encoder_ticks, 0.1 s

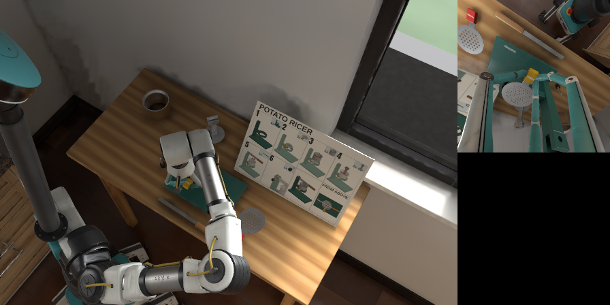R joints 138 38 -102 112 -62 84 140, 449 -46 150, 7 9 -99, -36 93 6, 12, tips 0 -21 198, 4 7 196, -3 7 196. Torso joints 205. Base. Camera 204 -647 1500, 28 40 -88, 81 -59 -1
3614,2482,883,3317,1342,3006,3636,12,0,-21,198,4,7,196,-3,7,196,205,0,0,2048

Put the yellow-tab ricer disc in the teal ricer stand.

3619,2480,874,3355,1309,2982,3686,39,0,14,185,-26,-15,176,29,-16,175,205,0,0,2048
